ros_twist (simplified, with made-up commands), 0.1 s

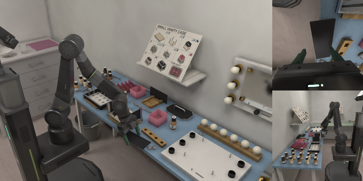R 290 -391 29, 15 -28 -95, 98 12 12, 82. Base. Camera -386 -1127 908, 60 63 -50, 73 -69 0

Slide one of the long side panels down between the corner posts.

twist: {linear: {x: -0.034, y: -0.002, z: -0.021}, angular: {x: 0.51, y: -0.64, z: 0.13}}
gripper: {position: 0.082}
cmd_vel: {linear: {x: 0.000, y: 0.000}, angular: {z: 0.00}}
